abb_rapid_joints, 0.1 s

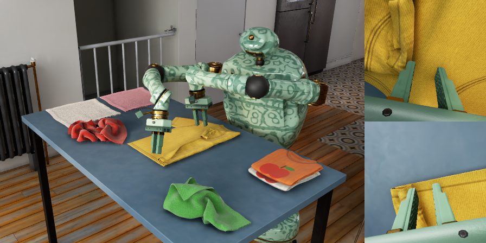R joints 120 37 -97 86 -117 77 -131, 709 -175 836, 40 16 -90, -27 -92 -29, 22. L joints 126 -23 -92 77 -111 116 63, 397 -161 843, -1 17 -99, 5 -98 -17, 30. Torso joints 119. Base. Camera 1796 669 1553, -76 -51 -40, -56 83 0
T_ROB_R: MoveAbsJ [119.5,36.9,-97.3,86.2,-117.4,77.2,-131.0], vmax, fine, tool0;
T_ROB_R: g_MoveTo 22.1;
T_ROB_L: MoveAbsJ [126.1,-23.1,-92.4,76.6,-111.5,116.4,62.9], vmax, fine, tool0;
T_ROB_L: g_MoveTo 30.3;
Set_torso [119.2];
Set_base [0.0,0.0,0.0];

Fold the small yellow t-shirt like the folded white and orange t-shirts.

T_ROB_R: MoveAbsJ [120.1,36.9,-97.8,86.1,-117.3,78.2,-131.7], vmax, fine, tool0;
T_ROB_L: MoveAbsJ [122.8,-23.5,-89.5,75.6,-118.3,121.6,60.9], vmax, fine, tool0;
